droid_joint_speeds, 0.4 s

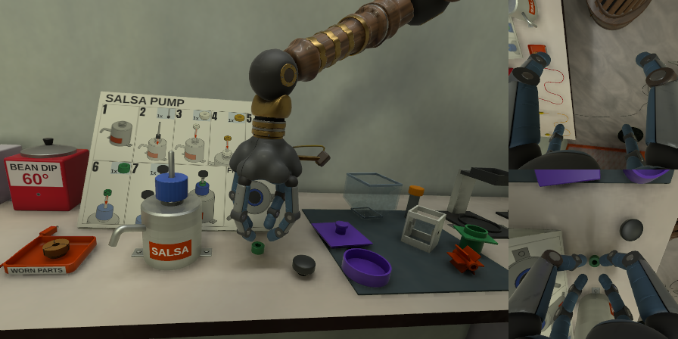R joints 26 82 -123 115 67 -64 -16, 493 -30 813, 0 1 -100, -39 92 1, 40, tips 0 -30 179, 29 0 178, 0 29 179, -30 0 179. L joints -69 -64 101 145 82 -113 53, 338 480 1086, 8 -3 -100, -91 -40 -6, 195, tips 0 110 179, 110 0 179, 0 -110 179, -110 0 179. Torso joints 395. Base. Camera 103 217 1062, 83 -48 -28, -48 -87 7

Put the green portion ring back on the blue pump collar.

[-0.01, -0.04, -0.02, -0.04, -0.03, 0.01, 0.00, 0.79, 0.000, 0.000, 0.000, 0.000, 0.000, 0.000, 0.000, 0.000, 0.000, 0.000, 0.000, 0.000, 0.00, 0.00, 0.00, 0.00, 0.00, 0.00, 0.00, 0.00, 0.000, 0.000, 0.000, 0.000, 0.000, 0.000, 0.000, 0.000, 0.000, 0.000, 0.000, 0.000, 0.000, 0.000, 0.000, 0.000]
